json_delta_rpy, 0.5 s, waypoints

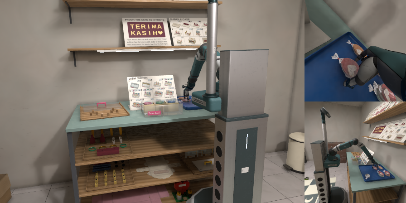R 755 -43 29, 1 -2 -100, 100 -6 1, 50, tips 15 2 124, 15 91 125, 6 44 74. Base. Camera -1102 785 466, 94 -25 -22, -26 -96 -3

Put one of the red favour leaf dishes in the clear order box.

{"arm": {"position": {"x": -0.1, "y": 0.0, "z": 0.1}, "rotation": {"roll": 0.0, "pitch": 0.1, "yaw": 0.3}, "grip": 0.39, "thumb": {"thumb_x": 0.0, "thumb_y": 8.4, "thumb_z": 0.0}, "index": {"index_x": 0.0, "index_y": -9.8, "index_z": 0.0}, "middle": {"middle_x": 0.0, "middle_y": 0.0, "middle_z": 0.2}}, "base": {"forward": 0.2, "left": 0.0, "turn_left": 0.0}}
